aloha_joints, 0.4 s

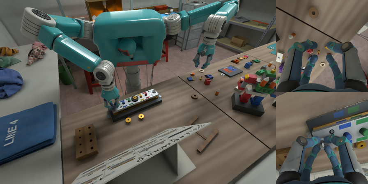R joints 109 42 -113 102 109 -56 23, 442 -130 77, -1 1 -100, 68 73 0, 15, tips 0 -13 123, 14 0 123, 0 15 123, -14 0 122. L joints 79 105 -69 135 -73 83 -38, 308 379 186, -1 0 -100, 7 -100 0, 31, tips 0 22 123, 22 0 123, 0 -22 123, -22 0 123. Torso joints 383. Base. Camera 896 -35 576, -73 6 -68, 11 99 -3
[1.377, 1.831, -1.200, 2.356, -1.280, 1.449, -0.659, 0.24, 0.000, 0.022, 0.123, 0.022, 0.000, 0.123, 0.000, -0.022, 0.123, -0.022, 0.000, 0.123, 1.906, 0.736, -1.966, 1.787, 1.894, -0.970, 0.402, 0.12, 0.000, -0.013, 0.123, 0.014, 0.000, 0.123, 0.000, 0.015, 0.123, -0.014, 0.000, 0.122, 0.383, 0.000, 0.000, 0.000]

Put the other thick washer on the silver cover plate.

[1.377, 1.830, -1.200, 2.355, -1.280, 1.449, -0.659, 0.25, 0.000, 0.022, 0.123, 0.022, 0.000, 0.123, 0.000, -0.022, 0.123, -0.022, 0.000, 0.123, 1.894, 0.729, -1.970, 1.782, 1.882, -0.960, 0.408, 0.00, 0.000, -0.002, 0.117, -0.001, 0.000, 0.115, 0.000, -0.001, 0.114, -0.001, 0.000, 0.115, 0.383, 0.000, 0.000, 0.000]
